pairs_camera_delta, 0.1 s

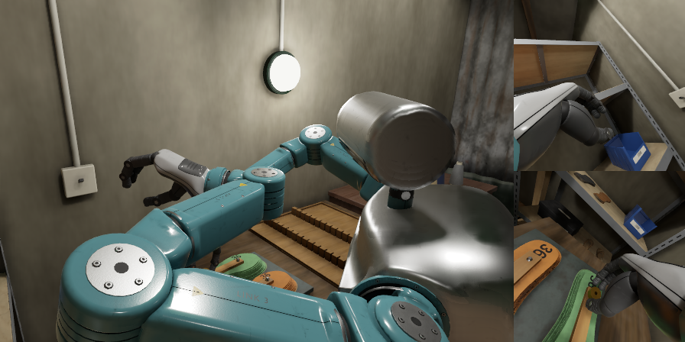R -140 264 951, 0 95 30, -86 15 -49, 28, tips 15 25 124, 23 69 125, 6 68 125. L -202 34 625, -79 44 42, 58 76 28, 31, tips 15 -24 124, 24 -70 125, 6 -70 125. Base. Camera 614, 0 -95 -30

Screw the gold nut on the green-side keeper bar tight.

R: position x=+0 y=-1 z=+1 rotation rx=+0.0 ry=-16.8 rz=-5.3 grip=+1 thumb thumb_x=+0 thumb_y=+0 thumb_z=+0 middle middle_x=+0 middle_y=+0 middle_z=-1 | L: position x=+0 y=-1 z=+0 rotation rx=+0.0 ry=+0.0 rz=+0.1 grip=+1 thumb thumb_x=+0 thumb_y=+0 thumb_z=+0 index index_x=+0 index_y=+0 index_z=+0 middle middle_x=+0 middle_y=+0 middle_z=+0 | base forward=+0 left=+0 turn_left=+0.0
